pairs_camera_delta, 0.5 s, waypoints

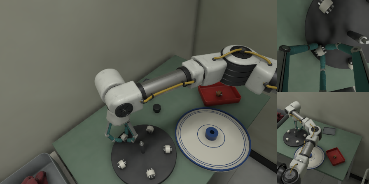R -51 183 714, 9 69 72, -12 72 -68, 24, tips 0 -21 199, 12 7 197, -17 10 198. Base. Camera 667, -11 -70 -71

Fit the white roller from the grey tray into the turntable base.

position x=+0 y=+1 z=+0 grip=+5 thumb thumb_x=+0 thumb_y=-3 thumb_z=+0 index index_x=+2 index_y=+1 index_z=+0 middle middle_x=-2 middle_y=+2 middle_z=+1 | base forward=+0 left=+0 turn_left=+0.0
